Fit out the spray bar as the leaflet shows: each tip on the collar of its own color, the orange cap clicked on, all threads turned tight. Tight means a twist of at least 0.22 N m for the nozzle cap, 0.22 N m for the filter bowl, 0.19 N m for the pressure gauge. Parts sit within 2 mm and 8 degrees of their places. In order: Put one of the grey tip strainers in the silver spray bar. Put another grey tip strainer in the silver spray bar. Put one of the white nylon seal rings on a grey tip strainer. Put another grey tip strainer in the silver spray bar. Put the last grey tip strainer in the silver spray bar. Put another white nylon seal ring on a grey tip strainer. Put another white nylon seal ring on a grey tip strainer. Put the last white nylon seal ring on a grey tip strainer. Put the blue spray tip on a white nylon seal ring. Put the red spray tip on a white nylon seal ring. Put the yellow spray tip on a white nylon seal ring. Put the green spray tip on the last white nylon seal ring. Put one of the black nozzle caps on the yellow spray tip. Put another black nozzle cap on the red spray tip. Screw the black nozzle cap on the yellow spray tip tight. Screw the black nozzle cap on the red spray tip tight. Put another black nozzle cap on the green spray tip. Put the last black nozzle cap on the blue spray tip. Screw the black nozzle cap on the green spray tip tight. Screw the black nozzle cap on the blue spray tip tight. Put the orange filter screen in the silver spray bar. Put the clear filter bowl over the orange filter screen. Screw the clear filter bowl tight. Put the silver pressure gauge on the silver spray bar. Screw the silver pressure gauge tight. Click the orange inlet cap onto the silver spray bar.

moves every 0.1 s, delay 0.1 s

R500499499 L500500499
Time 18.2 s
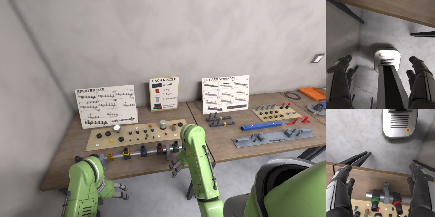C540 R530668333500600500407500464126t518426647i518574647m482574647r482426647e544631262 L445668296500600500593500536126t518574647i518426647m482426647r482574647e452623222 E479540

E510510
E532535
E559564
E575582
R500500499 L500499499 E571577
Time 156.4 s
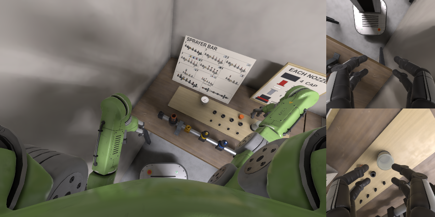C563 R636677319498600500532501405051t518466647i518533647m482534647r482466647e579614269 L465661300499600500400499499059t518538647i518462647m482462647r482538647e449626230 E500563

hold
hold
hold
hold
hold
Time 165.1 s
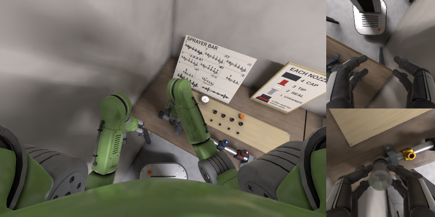C563 R517670324500600500556501417028t518477645i518522645m482521646r482478645e548627256 L465659300499600500400499499059t518538647i518462647m482462647r482538647e450625230 E500563

R501502499499559500500i501481493m501486496r501519493
R501502499499559500500i501481493m501486496r501519493e499504502
R501502499499558500500i501480493m501486496r501520493
R501502498500559500500i501480492m501485495r501520492e500502499
R501502498500559500500i501479492m501485495r501520492e501500499
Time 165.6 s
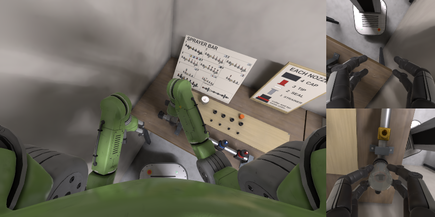C563 R517670324499600500445500417028t518477645i518522645m482521646r482478645e547631257 L465660300499600500400499499059t518538647i518462647m482462647r482538647e450625230 E500563

R501502498499559500500i501479492m501485495r501520492e500499500
R501502498499559500500t500512496i501479492m501485495r501520492e500500500
R501502498499559500500i501479492m501485495r501521492e500501500
R501502498499559500500i501479492m501484495r501521492e500501500
R501502498499559500500i501479492m501484495r501521492e500501499
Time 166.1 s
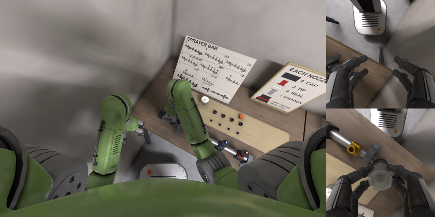C563 R517670324500600500400499509028t518478645i518522645m482521646r482479645e547631257 L465660300499600500400499499059t518538647i518462647m482462647r482538647e450625230 E500563

R501502498500559500500i501479492m501485495r501520492e500500499
R501502498500559500500i501480492m501485495r501520492
R501502498499558500500i501480492m501485495r501520492e500502500
R501502498499559500500i501480492m501485495r501520492e500500499
R500502498500559500500i501479492m501485495r501520492
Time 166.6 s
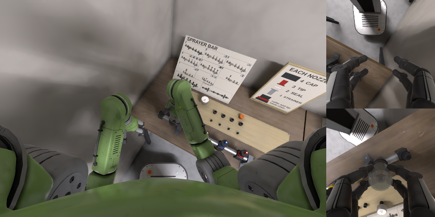C563 R517671324500600500460500592028t519478645i518522645m482521646r482479645e547632257 L465660300499600500400499499059t518538647i518462647m482462647r482538647e450625230 E500563

R500502498500555500500i501479492m501485495r501520492
R500502498500535501500i501479492m501485495r501520492
Ri501479492m501485495r501520492
R500502498499503500500i501479492m502485495r501520492
Ri501479492m502485495r501520492
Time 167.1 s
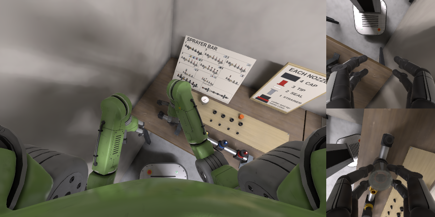C563 R517671324500600501522499598028t519478645i518522645m482521646r482479645e547634258 L465660300499600500400499499059t518538647i518462647m482462647r482538647e450626230 E500563

Ri501479492m502485495r501520492
Rt500509497i501484495m501488497r501516495
Rt500503499i500494498m500496499r500505498
Rt500499500i500501500m500501500r500499500
Rt500499500i500501500m500501500r500499500
Rt500498500i500501500m500501500r500499500
Rt500497500i500502500m500502500r500498500
R500501499500496500500t500496500i500503500m500503500r500496500
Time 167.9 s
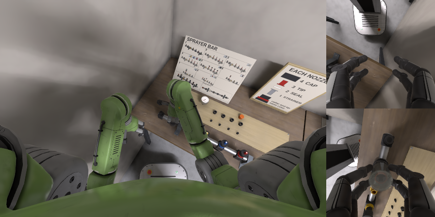C563 R517672324500600500523500597034t519475645i518525645m482524646r482476645e547634258 L465660300499600500400499499059t518538647i518462647m482462647r482538647e450626230 E500563

R500500499500475500500i500503500m500503500
R501500499500454500500t500499500r500498500
R501499499500443500500t500499500i500502500m500504500r500498500
R500499499500441500500t500498501i500502501r500497501
R500499499500441500500i500502501m500503501
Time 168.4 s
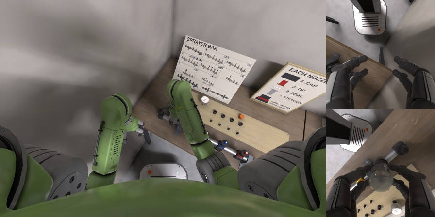C563 R517672324500600500447500585040t519472645i518528646m482529646r482472645e547631257 L465660300499600500400499499059t518538647i518462647m482462647r482538647e450626230 E500563

R500500499500441500500t500498501
R500500499500441500500
R500499499500441500500i500501500r500499500
R500499499500441500500
R501499499500441501500
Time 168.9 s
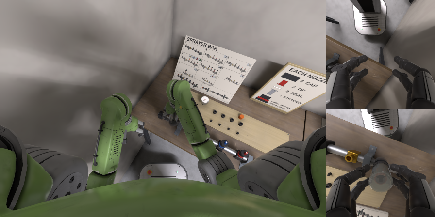C563 R517672324500600500400500502044t519470646i518530646m482530647r482470646e548628256 L465660300499600500400499499059t518538647i518462647m482462647r482538647e450626230 E500563

R501499500500441501500
R500499499501441500500
R500499499501441500500
R500500499500441500500
R500500499500441500500
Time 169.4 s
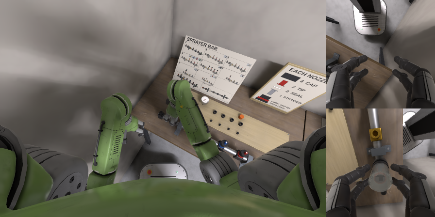C563 R517672324500600499462499407044t519470646i518531646m482530647r482470646e548623255 L465660300499600500400499499059t518538647i518462647m482462647r482538647e450626230 E500563

R500499500501441500500
R501499499501441500500
R500499499500441500500
R500499499500441500500
R500499500501441500500t500502500i500498500m500497499r500502500
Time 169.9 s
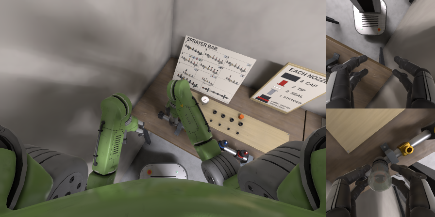C563 R517671324500600500556500417044t519470646i518531646m482530647r482470646e548619254 L465660300499600500400499499059t518538647i518462647m482462647r482538647e450626230 E500563

R501500499501441500500t500504500i500495500m500495499r500504500e501498498
R500499499500445500500t500504500m500495500
R500499499500465500500t500504500i500495500m500496500r500504500
R500499499500491500500t500504500i500496500m500497500r500504500
R501500499500522500500i500495499m500496499r500504499
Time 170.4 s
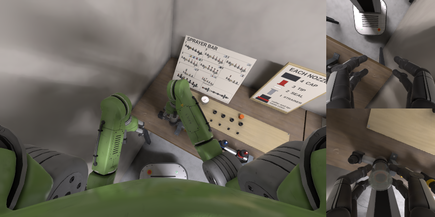C563 R517671324500600500599500487034t519475646i518525646m482525646r482475646e549616254 L465660300499600500400499499059t518538647i518462647m482462647r482538647e450625230 E500563

R501500499500546500500t500511497i500484495m500484495r500515496
R500500499500557501500t500515495i500479493m500479493r500520493
R500500500500560500500i500481493
R501500500500560500500i500482494m500483494
R501500500500559500500t499512495i500484494m500485494r500516494
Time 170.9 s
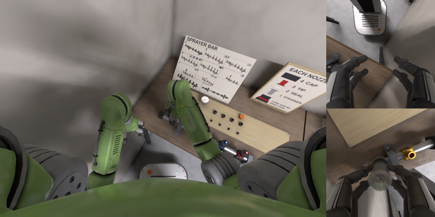C563 R517671324500600500544500410028t519477646i518521646m482520645r482478645e549621255 L465660300499600500400499499059t518538647i518462647m482462647r482538647e450625230 E500563

R501500500500559500500t499512496i500485495m500486495r500515495
R501499499500559500500t499510497i500487496m500488496r500513496
R501499499500559500500i500488496r500512496
R502500499499560500500t500510497m500489496
R502500499499560500500i500489497
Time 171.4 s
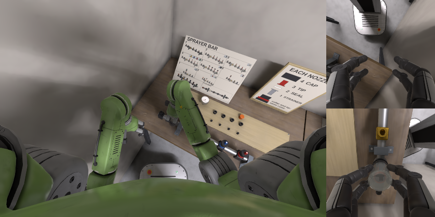C563 R517671324500600500440500420029t518477646i518522646m482521645r482478645e548627255 L465660300500600500400500499059t518538647i518462647m482462647r482538647e450625230 E500563

R502500499500560500500t500509497m500489497r500511497
R502500498500559500500
R501500498500559500500r500510497
R501500498500559500500t500508497i500489496e499506501
R501500498499559500500m500489497r500509498
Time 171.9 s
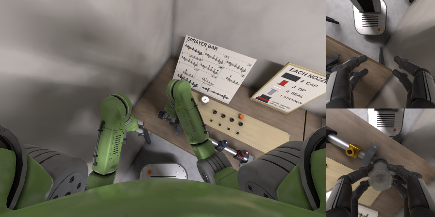C563 R517671324500600500400500506029t519477646i518522646m482521646r482478645e548631256 L465660300500600500400499499059t518538647i518462647m482462647r482538647e450625230 E500563

R501500498499560500500t500507498m500490497e500503501
R501500498500560500500e500501499
R500500498500559500500t499508497i500488496m500488496r500510497e500500499
R500500498500559500500t500506498i500491497m500491497r500508497e500500499
R500500498500560500500t500502499i500497499m500497499r500503499
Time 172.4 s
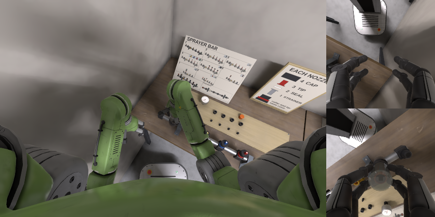C563 R517671324500600500470500595029t519477646i518522646m482522646r482478646e547632257 L465660300499600500400499499059t518538647i518462647m482462647r482538647e450625230 E500563

R500500498500555500500t500499500i500501500m500501500r500499500
R500500498500535501500i500501500m500501500
Rt500498500i500502500m500502500r500498500
R500499499500502500500t500497500i500502500m500502500r500497500
Rt500495500i500505500m500505500r500494500
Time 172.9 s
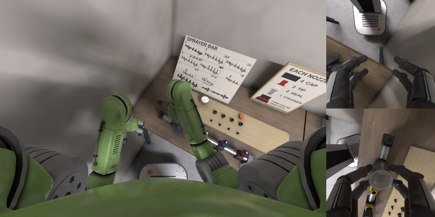C563 R517671324500600500523500597035t519474646i518525646m482525646r482476646e547634257 L465660300499600500400499499059t518538647i518462647m482462647r482538647e450625230 E500563

Ri500506501m500506501r500494501
Ri500504501
R500500499500496500500t500498501r500497501
R500500499500476500500m500501500
R501499499500453500500
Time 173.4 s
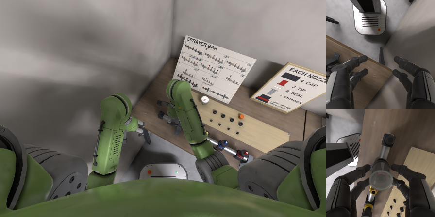C563 R517672324500600500509500600045t519469647i518530647m482530647r482470647e547634257 L465660300499600500400499499059t518538647i518462647m482462647r482538647e450625230 E500563

R501499499500443500500
R500500499500441500500
R500500499500441500500
R500499499500440500500
R500500499500441500500
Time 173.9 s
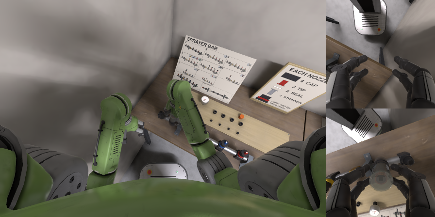C563 R517671324500600500416500554045t519469647i518531647m482530647r482470647e548629256 L465660300499600500400499499059t518538647i518462647m482462647r482538647e450625230 E500563

R500500499500441500500
R501499500500441500500
R501499500500441500500
R500500499500441500500
R500500499500441501500
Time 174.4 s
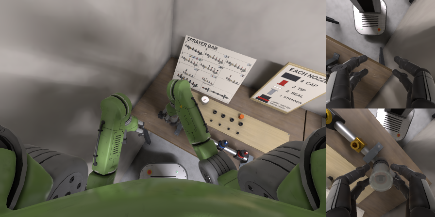C563 R517671324500600499413500450045t519469647i518531647m482530647r482470647e548625255 L465660300499600500400499499059t518538647i518462647m482462647r482538647e450625230 E500563

R500500499501441501500
R500499499501441500500
R500499499501441500500
R501499499500440500500
R501500499500441500500
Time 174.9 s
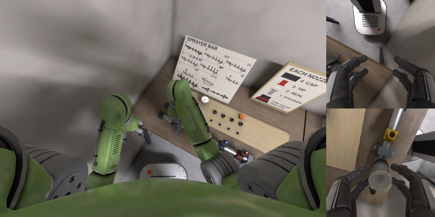C563 R517671324500600500505500400045t519469647i518531647m482530647r482470647e548620255 L465660300499600500400499499059t518538647i518462647m482462647r482538647e450625230 E500563

R500500499501441500500
R500500499501441500500
R500499499500441500500t500503500i500497500m500497500r500503500
R500499499500441500500t500506500i500495500m500495500r500505500
R500500499500445500500i500495500r500505500e500499500
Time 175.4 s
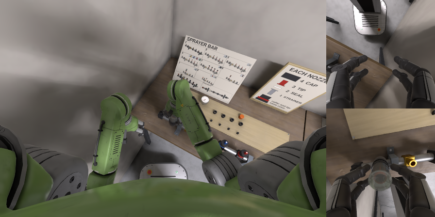C563 R517671324500600500591500459040t519472647i518528647m482528647r482472647e549616254 L465660300499600500400499499059t518538647i518462647m482462647r482538647e450625230 E500563

R501500500501465500500t500505500i500495500m500495500r500505500
R500499500501491500500t500503499i500495499m500496499r500504499
R500499499500522500500t500511497i500485496m500486496r500515496
R501500499500546500500t500509497i500489496m500489497r500512496
R501500499500558500500i500490497r500510497
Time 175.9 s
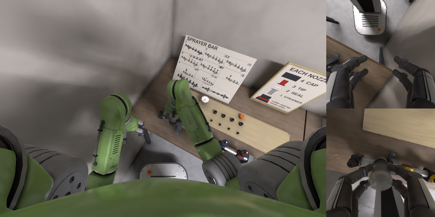C563 R517671324500600500590500456029t519477646i518522646m482522646r482478646e549618254 L465660300499600500400499499059t518538647i518462647m482462647r482538647e450625230 E500563

R501499499500560500500m500492498
R501499499500559500500i500492498m500493498r500509498
R501500499500559500500
R501500499500559500500t499506498r500508498
R501499499500560500500i500493498m500494499r500507498
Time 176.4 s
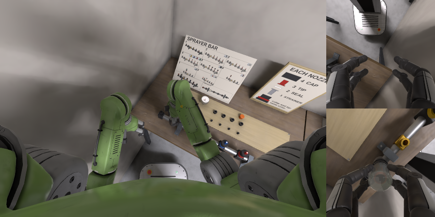C563 R517671324500600500502500400029t519477646i518522646m482522646r482478646e549623255 L465660300500600500400500499059t518538647i518462647m482462647r482538647e450625230 E500563

R501499499500560500500t500505499m500495499e499505502
R501500499500560500500i500494498r500506498
R501500498500559500500
R501500498499559500500
R501500498499559500500t500504499i500495499m500495499r500505499
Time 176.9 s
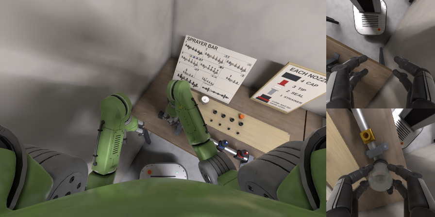C563 R517671324500600500412500453029t519477647i518523646m482522646r482478646e548627256 L465660300500600500400500499059t518538647i518462647m482462647r482538647e450625230 E500563

R501500498500559500500m500496499r500504499
R501500498500559500500t500503499i500496499r500503499
R501500498500560500500i500496499m500497499
R501500498500560500500r500502499
R500500498500559500500e500502500
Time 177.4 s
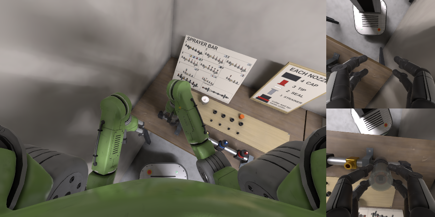C563 R517671324500600500418500557030t519477646i518524646m482524646r482478646e547633257 L465660300499600500400499499059t518538647i518462647m482462647r482538647e450625230 E500563

R500500498500559501500i500494498m500494498r500503499e500499499
R500499498500559501500i500495499m500495499
R500499499500560500500t500501500i500498500m500499500r500501500e499504502
R500500499500556500500t500499500i500501500m500501500r500499500
R500499499500535500500t500499500i500502500m500502500r500499500
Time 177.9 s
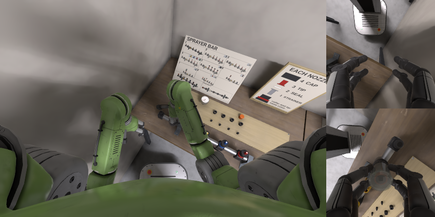C563 R517672324500600500502500600031t519477647i518524647m482523646r482478646e547634257 L465660300499600500400499499059t518538647i518462647m482462647r482538647e450625230 E500563

R500499499500513500500t500498500i500502500m500502500r500498500
Rt500497500i500503500m500503500r500497500
Rt500494500i500506500m500505500r500494500
Ri500505500
R501500499i500503500r500496500
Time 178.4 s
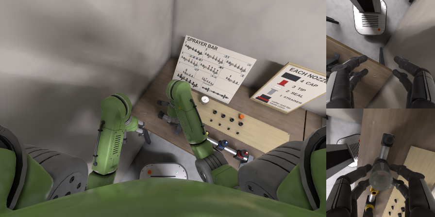C563 R517672324500600500523500597043t519471647i518530647m482529646r482472646e547635258 L465660300499600500400499499059t518538647i518462647m482462647r482538647e450625230 E500563

hold
R500500499500487500500
R500499499500463500500r500499500
R500499499500447500500
R500500499500441500500
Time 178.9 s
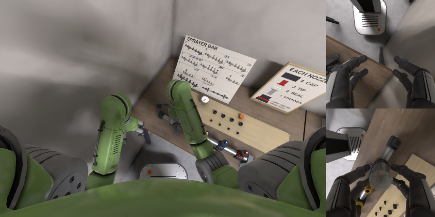C563 R517672324500600500477500597045t519470647i518530647m482530646r482470646e547633257 L465660300499600500400499499059t518538647i518462647m482462647r482538647e450625230 E500563

R501500499500441500500
R501499499500441500500
R500499499500441500500
R500500499500441500500
R500500500500441500500
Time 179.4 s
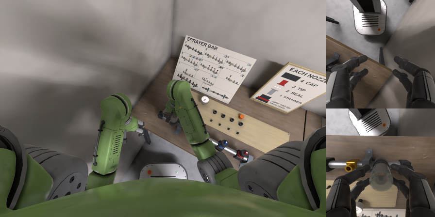C563 R517672324500600500406500535045t519470647i518530647m482530646r482470646e548630256 L465660300499600500400499499059t518538647i518462647m482462647r482538647e450625230 E500563

R500500500500441500500
R500499499500441500500
R500499499501441500500
R500500499500441500500
R501500499500441500500
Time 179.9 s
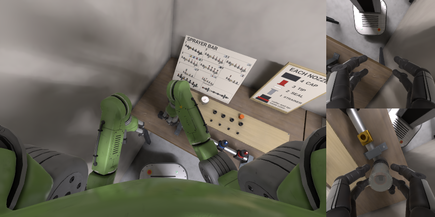C563 R517672324500600500434500425045t519470647i518530647m482530646r482470646e548625255 L465660300499600500400499499059t518538647i518462647m482462647r482538647e450625230 E500563

R501499499500441500500
R500499499500440501500
R500499499500440501500
R500500499501441500500
R500500499501441500500
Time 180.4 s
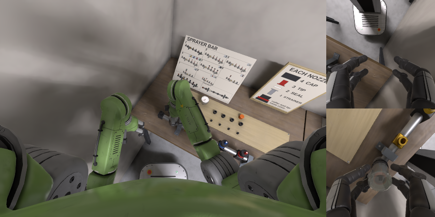C563 R517672324500600500537500407045t519470647i518530647m482530646r482470646e548620254 L465660300499600500400499499059t518538647i518462647m482462647r482538647e450625230 E500563

R500499499500441500500
R501499500500441500500t499505500i500495500m500496500r500504500
R501500499501441500500
R500499499501454501500t500505500i500495500m500496500r500504500
R500499499500477500500t500505500i500495500m500496500r500504500e500500500
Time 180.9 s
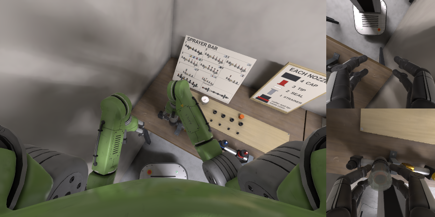C563 R517672324500600500599500484036t518474647i518526647m482527646r482473646e549616254 L465660300499600500400499499059t518538647i518462647m482462647r482538647e450625230 E500563

R500499499500507500500t501500500i500495500m500496500r500504500
R500500499500536500500t500499500m500496501r500504501
R501500499500554500500t500506498i500494498m500495499r500505499
R500500499500559500500t500515496i500483494m500484495r500515495
R500500499500559500500t500522492i500473488m500474489r500526489e499506501
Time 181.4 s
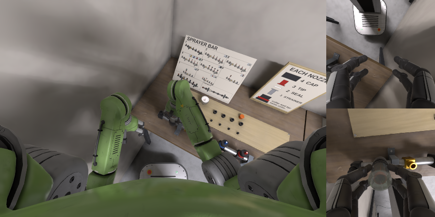C563 R517672324500600500571500429029t519477646i518522646m482522646r482477646e549619254 L465660300499600500400499499059t518538647i518462647m482462647r482538647e450625230 E500563

R500500499500560500500t500523491i500470486m500472487r500530487
R501499499500560500500t499520492i500473488m500475489r500527489
R501499499500560500500t499516494i500477491m500479492r500522492
R501499499500560500500t499514495i500480492m500482493r500519493
R501499499500559500500t499513495i500482493m500484494r500517494
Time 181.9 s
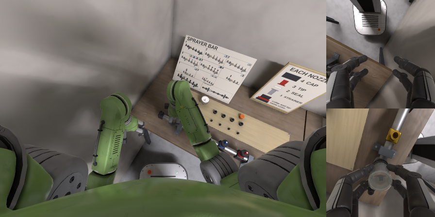C563 R517672324500600500469500405026t519478646i518521646m482520646r482478646e549624254 L465660300500600500400500499059t518538647i518462647m482462647r482538647e450625230 E500563

R501499499499559500500t499512496i500483494m500485495r500516495
R501499499499559500500i500484494m500486495r500515495
R501499499500560500500t499511496
R501499498500560500500
R501499498500559500500
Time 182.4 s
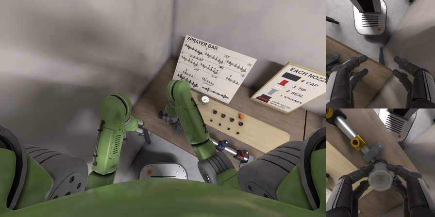C563 R517672324500600500403500474027t519478646i518521646m482521646r482478646e548628256 L465660300499600500400499499059t518538647i518462647m482462647r482538647e450625230 E500563

R501499498500559500500
R501499498500559500500
R501499498500559500500e499504502
R501499498500559501500e500500500
R501499498500560501500
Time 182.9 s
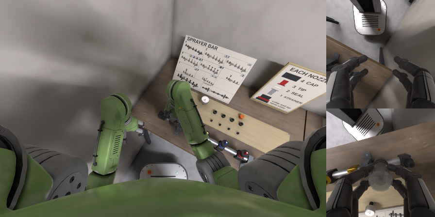C563 R517672324500600500441500580027t519478646i518522646m482522646r482479646e548633256 L465660300499600500400499499059t518538647i518462647m482462647r482538647e450625229 E500563

R501499498500553500500e500500500
R501498499500542500500t500512496m500483494
R500499499500534500500
R499499498500532500500t500516494i500479492m500484494r500513494
R499499499500525500500t500517494i500478492m500483494r500515494
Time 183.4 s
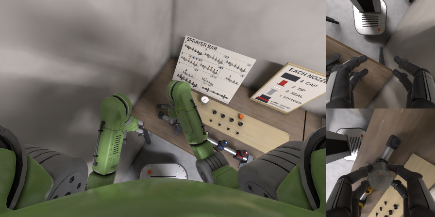C563 R517673324500600500510500599027t518478646i518522646m482522646r482480645e547635257 L465660300499600500400499499059t518538647i518462647m482462647r482538647e450626230 E500563

R501499499500514500500t500514495m500481493
hold
hold
hold
Rt500508497i500489496m500491497r500508497
R499499499500504500500t499500500i500499500m500500501r500501500
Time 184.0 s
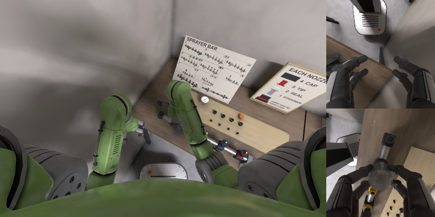C563 R517673324500600500520500598029t519477646i518522646m482521645r482481645e547635257 L465660300499600500400499499059t518538647i518462647m482462647r482538647e450626230 E500563

Rt500499500i500501500m500501500r500499500
R499499499500502500500t500499500i500501500m500502500r500498500
Rt500499500i500501500r500497500
R498498499t500498500i500502500m500503500r500496500
R499492499t500491500i500508500m500509501r500488501
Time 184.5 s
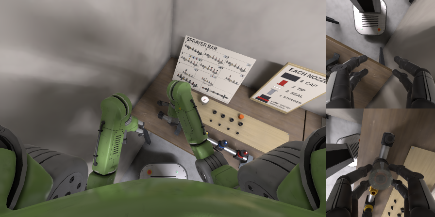C563 R517673324500600500522500598035t519474647i518526646m482524646r482477645e547635257 L465660300499600500400499499059t518538647i518462647m482462647r482538647e450626230 E500563

R500485499t500492500i500510500m500512501r500486501
R500478499i500507500m500509500r500489501
R502474500500499500500t500499500i500502500m500503500r500497500
R508474504500491500500t500498500i500501500m500502500r500499500
R517479510500480500500i500501500
